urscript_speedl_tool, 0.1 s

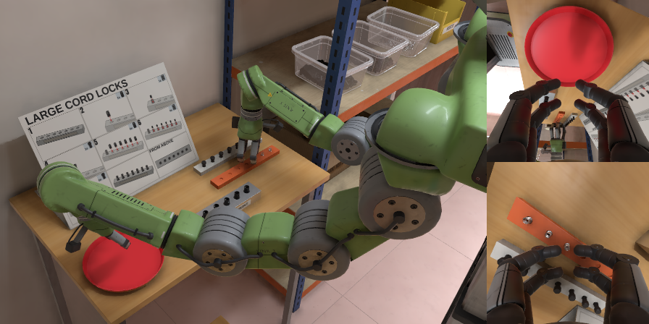R 57 922 1138, 0 100 0, -15 0 -99, 16, tips 18 -16 131, 18 16 131, -18 15 131, -18 -15 130. L -238 839 754, 24 89 39, -85 0 52, 21, tips 18 19 146, 18 -19 146, -18 -18 146, -18 19 147. Base. Camera 943, 3 64 77, 100 -4 0

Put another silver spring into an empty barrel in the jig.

speedl(in_tool([0.002, -0.005, 0.026, 0.00, 0.00, 0.00]), a=5) # right
rq_move(223) # right
set_thumb([0.000, 0.000, 0.000]) # right
set_index([0.000, 0.000, 0.000]) # right
set_middle([0.000, 0.000, 0.000]) # right
set_ring([0.000, 0.000, 0.000]) # right
speedl(in_tool([0.000, 0.000, 0.000, 0.00, 0.00, 0.00]), a=5) # left
rq_move(211) # left
set_thumb([0.000, 0.000, 0.000]) # left
set_index([0.000, 0.000, 0.000]) # left
set_middle([0.000, 0.000, 0.000]) # left
set_ring([0.000, 0.000, 0.000]) # left
set_base([0.000, 0.000, 0.00])
